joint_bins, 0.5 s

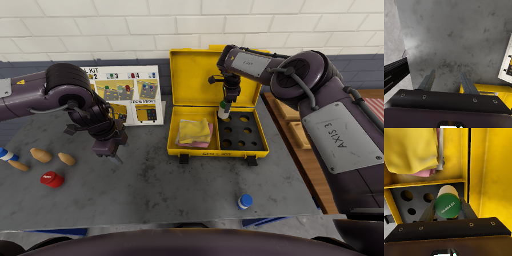R joints 100 0 -147 37 -57 50 49, 675 -168 124, 0 0 -100, 100 -2 0, 55. L joints 113 62 -112 126 -83 8 61, 388 247 172, 0 0 -100, 100 -2 0, 60. Torso joints 783. Base. Head 0 52. Camera 133 1 637, 62 0 -79, 0 -100 0

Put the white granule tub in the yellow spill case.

94 118 136 65 97 130 79 117 128 128 128 128 128 128 128 139 128 128 128 128 128 128
